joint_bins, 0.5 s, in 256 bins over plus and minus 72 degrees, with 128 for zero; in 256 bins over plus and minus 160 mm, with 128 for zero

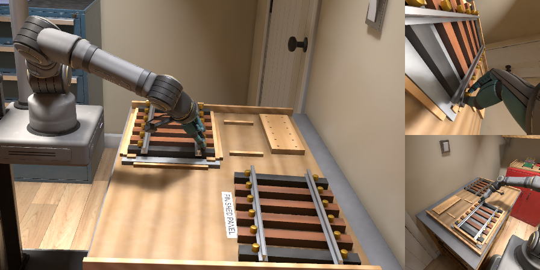R joints 87 53 66 89 2 59 -130, 485 -204 70, 50 -2 -87, 11 99 4, 3, tips 12 29 105, 13 50 105, 6 38 53. Torso joints 464. Base. Camera 421 -1274 578, 5 91 -41, 100 -3 6

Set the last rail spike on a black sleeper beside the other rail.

128 129 127 129 128 127 127 0 129 133 126 130 122 125 128 128 128 128 128 128 128
